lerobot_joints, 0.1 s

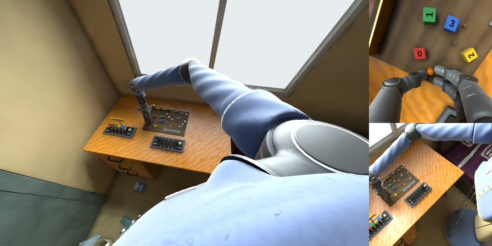R joints 77 16 -109 60 -65 0 -27, 902 -108 789, -1 1 -100, -96 29 1, 14, tips 0 -19 176, 15 18 178, -15 18 178. Torso joints 860. Base. Head -30 53. Camera 124 -41 1667, 52 -30 -80, -50 -87 0
{"j1.pos": 77.4, "j2.pos": 16.2, "j3.pos": -108.7, "j4.pos": 60.2, "j5.pos": -64.8, "j6.pos": 0.3, "j7.pos": -27.1, "grip.pos": 10, "thumb_x.pos": 0.0, "thumb_y.pos": -19.3, "thumb_z.pos": 176.2, "index_x.pos": 15.2, "index_y.pos": 17.7, "index_z.pos": 177.9, "middle_x.pos": -15.2, "middle_y.pos": 17.7, "middle_z.pos": 178.1, "t1.pos": 859.6, "forward.pos": 0.0, "left.pos": 0.0, "turn_left.pos": 0.0, "pan.pos": -29.8, "tilt.pos": 52.7}

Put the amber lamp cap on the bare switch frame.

{"j1.pos": 77.4, "j2.pos": 16.2, "j3.pos": -108.7, "j4.pos": 60.2, "j5.pos": -64.8, "j6.pos": 0.3, "j7.pos": -27.0, "grip.pos": 4, "thumb_x.pos": 0.0, "thumb_y.pos": -15.4, "thumb_z.pos": 176.2, "index_x.pos": 15.2, "index_y.pos": 12.7, "index_z.pos": 177.9, "middle_x.pos": -15.2, "middle_y.pos": 12.8, "middle_z.pos": 178.1, "t1.pos": 859.7, "forward.pos": 0.0, "left.pos": 0.0, "turn_left.pos": 0.0, "pan.pos": -29.8, "tilt.pos": 52.7}
